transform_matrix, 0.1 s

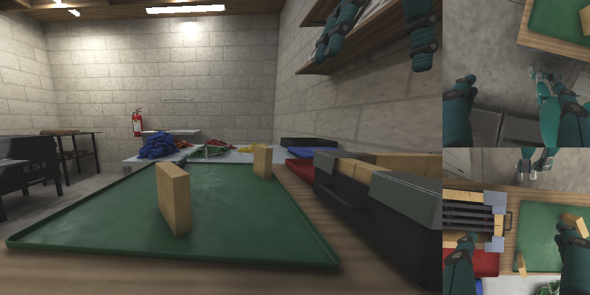R 391 -253 301, -1 7 -100, 4 100 7, 126, tips 0 -75 146, 12 74 147, -12 74 147. L 301 364 303, 0 0 -100, 0 -100 0, 126, tips 0 75 145, 12 -74 147, -12 -74 147. Base. Head -7 10. Camera 196 -12 211, 98 -12 -18, -13 -99 0
right matrix: -0.999 0.044 -0.009 0.391 0.043 0.997 0.070 -0.253 0.012 0.070 -0.997 0.301; gripper: 0.126; thumb: 0.000 -0.075 0.146; index: 0.012 0.074 0.147; middle: -0.012 0.074 0.147
left matrix: 1.000 0.002 -0.004 0.301 0.002 -1.000 -0.001 0.364 -0.004 0.001 -1.000 0.303; gripper: 0.126; thumb: 0.000 0.075 0.145; index: 0.012 -0.074 0.147; middle: -0.012 -0.074 0.147
base: 0.000 0.000 0.000
head: -0.127 0.178

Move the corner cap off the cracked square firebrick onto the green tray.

right matrix: -1.000 0.026 -0.006 0.391 0.026 0.999 0.034 -0.251 0.007 0.034 -0.999 0.302
left matrix: 1.000 0.002 -0.003 0.301 0.002 -1.000 -0.001 0.364 -0.003 0.001 -1.000 0.303
